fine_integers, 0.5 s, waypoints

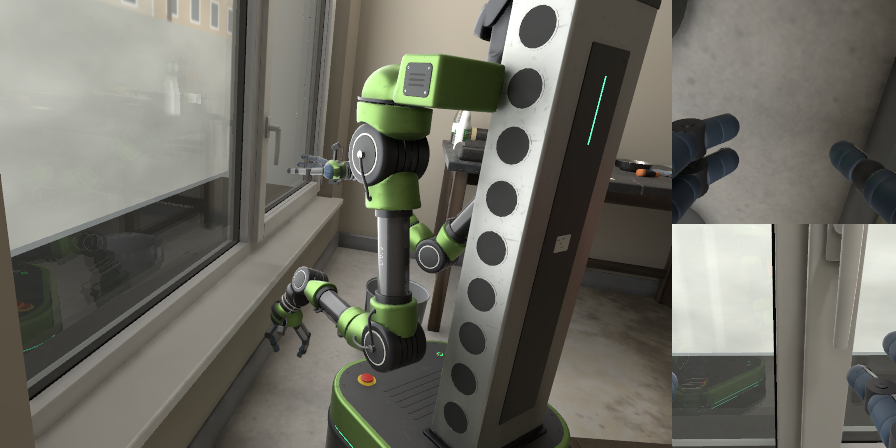R 644 99 719, 72 70 0, 70 -71 9, 116, tips 0 -75 145, 12 68 149, -12 48 153. L 386 236 239, 2 -14 -99, 69 72 -9, 54, tips 0 36 145, 12 -35 146, -12 -35 147. Camera -581 795 967, 78 -55 -29, -55 -83 10
64361,9856,71875,-17597,-8134,-18294,11551,0,-7498,14534,1152,6760,14914,-1151,4765,15348,38575,23604,23937,11464,28463,-1840,5400,0,3624,14515,1152,-3493,14647,-1151,-3480,14685

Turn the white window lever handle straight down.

62869,8266,71927,-17555,-8158,-18315,12610,0,-7482,14504,1151,7360,14614,-1152,7365,14648,38559,23635,23916,11459,28471,-1844,5458,0,3645,14516,1151,-3485,14600,-1151,-3517,14689
